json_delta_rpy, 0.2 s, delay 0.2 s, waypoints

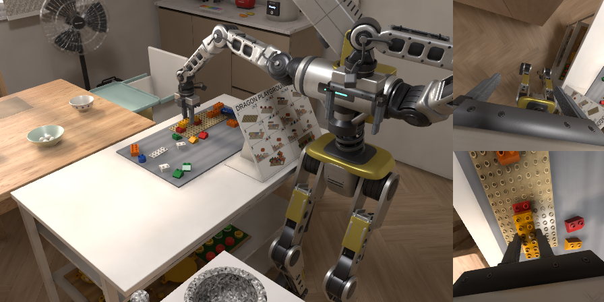R 30 -722 54, 0 0 -100, 2 100 0, 30. L 309 148 445, 0 0 -100, 0 -100 0, 110. Base. Camera 1193 533 924, -64 -57 -52, -66 75 -1

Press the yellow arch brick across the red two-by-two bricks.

{"right": {"rotation": {"roll": -0.4, "pitch": -0.1, "yaw": 0.7}, "grip": 0.00}, "left": {"position": {"x": 0.2, "y": -2.3, "z": 0.1}, "rotation": {"roll": 0.1, "pitch": 0.0, "yaw": 0.0}}, "base": {"forward": 0.6, "left": 0.1, "turn_left": 0.0}}
